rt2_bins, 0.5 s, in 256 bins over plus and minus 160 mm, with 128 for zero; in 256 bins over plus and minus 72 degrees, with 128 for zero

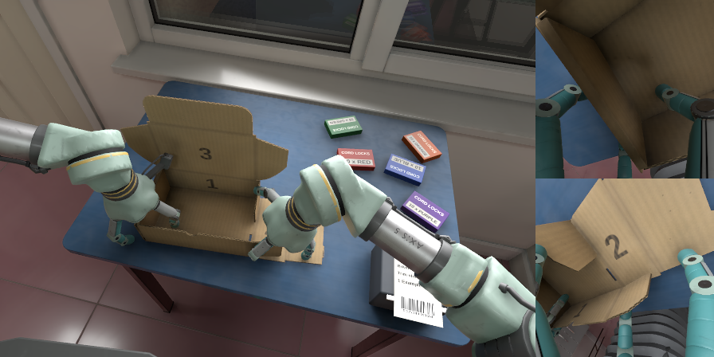R 462 -202 45, 10 34 -94, -92 -33 -21, 126, tips 0 -102 135, 72 39 147, -25 16 146. L 491 46 24, 13 0 -99, -5 -100 0, 88, tips 0 52 147, 45 -26 146, -45 -26 146. Base. Camera 194 -214 620, 58 4 -81, 10 -99 2

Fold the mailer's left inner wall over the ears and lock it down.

0 128 128 128 128 128 128 57 128 128 128 128 128 128 128 128 128 129 128 128 128 129 128 143 128 117 123 118 134 123 137 133 123 128 128 128
